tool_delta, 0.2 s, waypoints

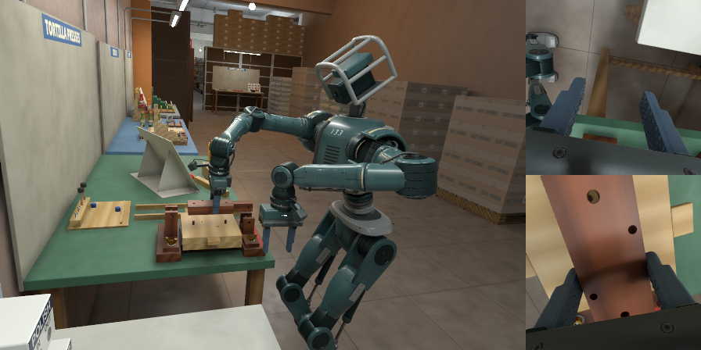R -130 441 1071, -9 99 13, -25 -15 96, 62. L 77 451 827, -1 100 0, -97 -1 -24, 56. Base. Camera 1387, 2 29 96, 100 -8 0

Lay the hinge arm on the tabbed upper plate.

R501498505500501500486 L500500500500500500500 B500500500
